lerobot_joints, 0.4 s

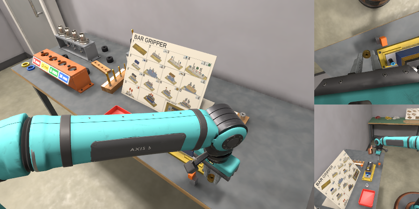R joints 52 -1 108 0 74 -28, 416 -450 78, 0 1 -100, 41 91 1, 24. Camera 90 -457 666, 66 32 -68, 37 -93 -9
{"j1.pos": 51.9, "j2.pos": -1.2, "j3.pos": 107.7, "j4.pos": 0.4, "j5.pos": 73.6, "j6.pos": -28.0, "grip.pos": 21}

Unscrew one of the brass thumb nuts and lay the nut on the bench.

{"j1.pos": 52.6, "j2.pos": -0.1, "j3.pos": 112.1, "j4.pos": 0.0, "j5.pos": 67.8, "j6.pos": -19.0, "grip.pos": 0}
